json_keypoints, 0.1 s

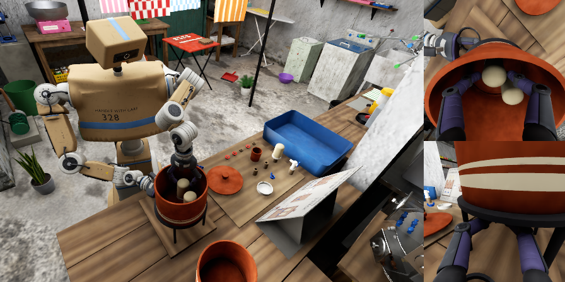R 484 162 105, 70 71 4, 71 -70 -2, 0, tips 0 -5 144, 0 9 146. L 499 179 224, 0 0 -100, 47 88 0, 47, tips 0 32 146, 0 -31 146. Base. Camera 1032 49 907, -70 30 -65, 32 94 9
{"right": {"points": [399.7, 76.1, 100.5, 476.7, 168.6, 105.5, 491.0, 154.6, 105.1], "thumb": [0.0, -5.0, 144.1], "index": [0.0, 9.0, 146.2]}, "left": {"points": [499.3, 179.0, 343.7, 515.0, 208.7, 223.8, 483.5, 149.7, 223.7], "thumb": [0.0, 32.0, 145.6], "index": [0.0, -31.4, 146.3]}, "base": [0.0, 0.0, 0.000]}

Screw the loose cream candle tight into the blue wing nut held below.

{"right": {"points": [399.8, 75.7, 100.6, 476.9, 168.1, 105.7, 491.1, 154.1, 105.3], "thumb": [0.0, 19.9, 127.2], "index": [0.0, -26.8, 123.3]}, "left": {"points": [500.4, 178.4, 343.6, 501.1, 212.2, 223.6, 499.1, 144.7, 223.6], "thumb": [0.0, 32.5, 145.5], "index": [0.0, -31.4, 146.2]}, "base": [0.0, -0.1, 0.000]}
